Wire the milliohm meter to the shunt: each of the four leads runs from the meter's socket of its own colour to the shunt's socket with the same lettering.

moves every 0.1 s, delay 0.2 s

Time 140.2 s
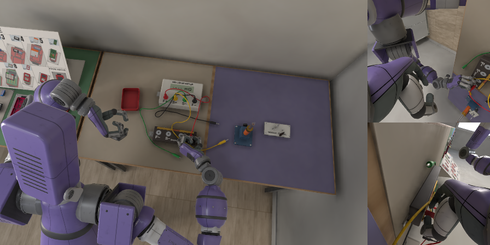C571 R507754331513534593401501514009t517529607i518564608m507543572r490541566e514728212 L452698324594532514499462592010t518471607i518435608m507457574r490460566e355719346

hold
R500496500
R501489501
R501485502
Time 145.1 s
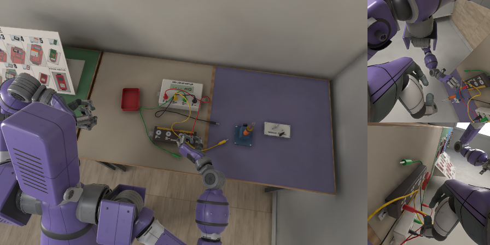C571 R507737328513534593401501514010t518529606i517565608m506543574r490540566e515722211 L422690333583544533464500593010t518471607i518435608m507457574r490460566e324720338

R504486525 L466500511486488501500
R503494516 L466501511487488501500
R501498507 L467502511487488502500e468498476
L467503510487488502500
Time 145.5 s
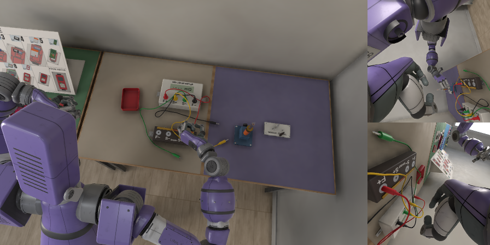C571 R508729338513534593401501513010t518529606i517565608m506543574r490540566e521718219 L409690337577552537449516584010t518471607i518435608m507457574r490460566e314721332

L467505511486487501500
L467507512486487501500
L466509512486487502500
L468510511487488502500
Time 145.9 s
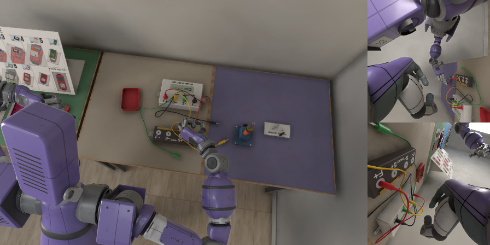C571 R508728340513534593401501514010t518529606i517565608m506543574r490540566e522717221 L392692342568562539432532566010t518471607i518435608m507457574r490460566e298721318

L469509510488488501500e478493469
L474508509490490501500e481491472
L482506506492493501500
L490503504495496501500
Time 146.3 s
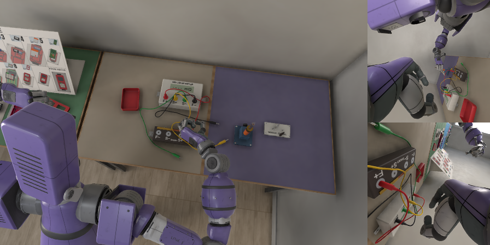C571 R508728340513534593401501514010t518529606i517565608m506543574r490540566e522717221 L380696346561570538423541548010t518471607i518435608m507457574r490460566e291720308

hold
L499501501
L500501500
hold
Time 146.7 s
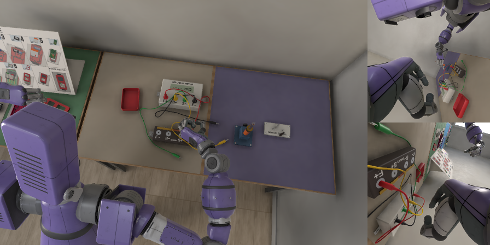C571 R508728340513534593401501514010t518529606i517565608m506543574r490540566e522717221 L374697348557573537419544539010t518471607i518435608m507457574r490460566e288718303

R500499500 L500498500
R500494500e500491499 L500494499e506504507
R500487500e501482499 L500487499e510504510
R500481500e501476498 L500481500e511498510
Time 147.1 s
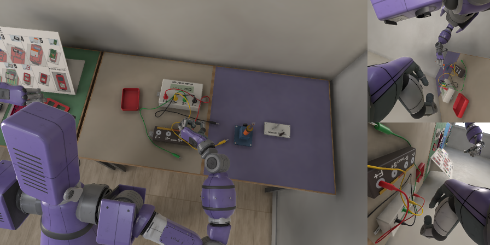C571 R508728340513534593401501514010t518529606i517565608m506543574r490540566e522717221 L374697348557573537419544539010t518471607i518435608m507457574r490460566e288718303

R500477499e501474499 L500477500e511491510
R500473499e502473499 L500473500501500500500e511487511
R500472500e502474500 L500472500e510485511
R500476501501500500500e501478500 L500477500e508486508
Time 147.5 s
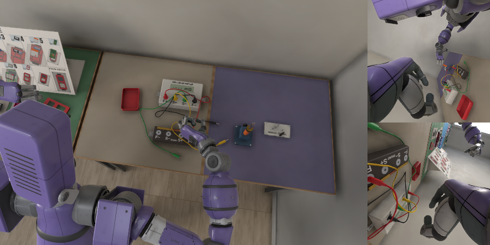C571 R508720340513534593401501514010t518529606i517565608m506543574r490540566e523708220 L374689348557573537419544539010t518471607i518435608m507457574r490460566e292717308

R500481500e501481500 L500481500e506487504
R500483500e501481499 L500483500e505486502
R500481500e501479500 L500480500e505484502
R500478500e501477500 L500478500e506483503
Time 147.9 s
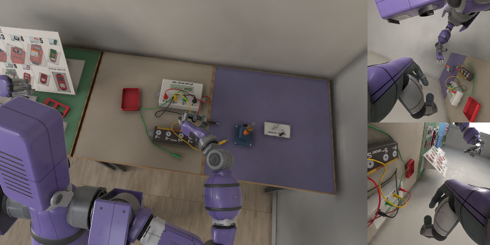C571 R508708340513533593401501514010t518529606i517565608m506543574r490540566e523696220 L374678348557573537419543540010t518471607i518435608m507457574r490460566e296709311

R500477500e501476500 L500477500e506482504
R500480500e501478500 L500480500e505483502
R500480500e501478500 L500480500e505483502
R500479500e501477500 L501479500e505482502
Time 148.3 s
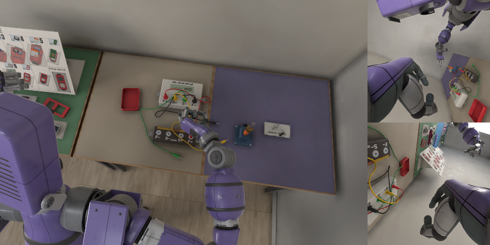C571 R508700340513533593401501514010t518529606i517565608m506543574r490540566e524688220 L374670348557573538419543540010t518471607i518435608m507457574r490460566e298703312

R500480500e501477500 L500480500e506483502
R500482500e501477500 L500482500e506485501
R500486500499500500500e501477500 L500486501499500500500e505487499
R500493500e501482500 L500493501e505493498
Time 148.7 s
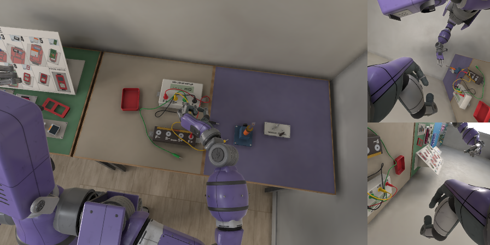C571 R508691340513533593401501514010t518529606i517565608m506543574r490540566e524679220 L374661348557573537419543540010t518471607i518435608m507457574r490460566e301696313

R500499501 L500499501e504499500
hold
hold
hold
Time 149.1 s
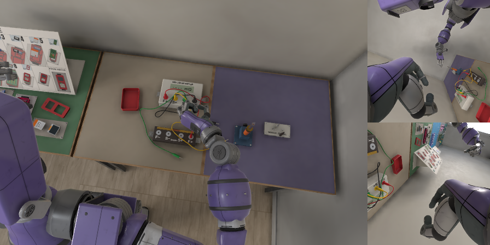C571 R508688340513534593401501514010t518529606i517565608m506543574r490540566e525672220 L374658348557573537419544539010t518471607i518435608m507457574r490460566e303693313

hold
hold
B500498498
B499494496
B498489493
